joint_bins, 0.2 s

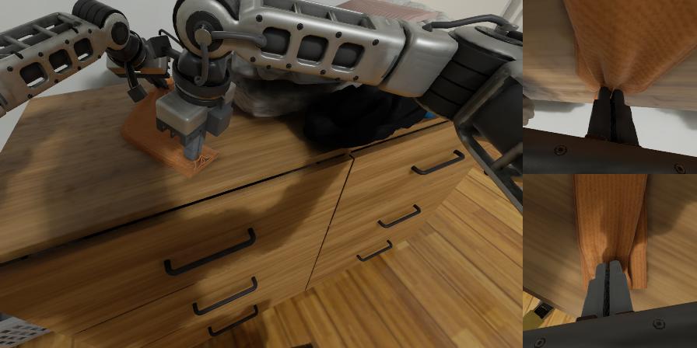R joints 93 17 -80 97 -95 82 28, 445 46 275, 20 28 -94, 81 -59 0, 2. L joints 89 18 -81 50 68 -57 24, 731 135 276, 66 -13 -74, 20 98 0, 2. Torso joints 221. Base. Camera 120 -14 524, 70 -12 -70, -17 -98 0

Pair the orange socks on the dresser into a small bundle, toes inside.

125 130 126 130 125 125 127 0 125 126 128 126 126 131 129 0 128 128 128 128
